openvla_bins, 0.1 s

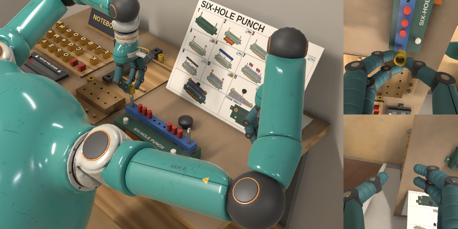R 211 56 1029, -1 77 64, -86 -32 39, 40, tips 0 -29 146, 12 28 146, -12 28 146. L -116 -80 1318, 0 77 63, -61 50 -62, 6, tips 0 14 145, 12 -15 146, -12 -3 145. Base. Camera 909, 1 -77 -64

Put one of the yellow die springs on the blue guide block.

128 128 128 128 128 128 82 128 128 128 128 128 128 128 128 128 128 132 130 128 128 128 0 128 128 128 128 128 128 128 128 128 128 128 128
